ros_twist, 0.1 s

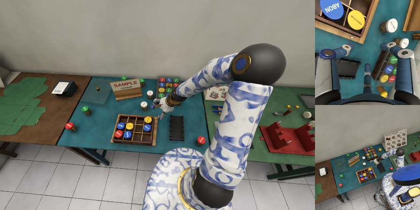R 459 175 114, 21 35 -91, 98 -12 18, 70, tips 0 -43 147, 38 21 147, -37 21 147. Base. Camera 13 157 794, 58 5 -81, 8 -100 0

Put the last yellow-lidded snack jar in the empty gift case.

twist: {linear: {x: 0.173, y: -0.154, z: 0.007}, angular: {x: -0.07, y: 0.05, z: -0.18}}
gripper: {position: 0.070}
thumb: {thumb_x: 0.000, thumb_y: 0.000, thumb_z: 0.000}
index: {index_x: 0.000, index_y: 0.000, index_z: 0.000}
middle: {middle_x: 0.000, middle_y: 0.000, middle_z: 0.000}
cmd_vel: {linear: {x: 0.000, y: 0.000}, angular: {z: 0.00}}
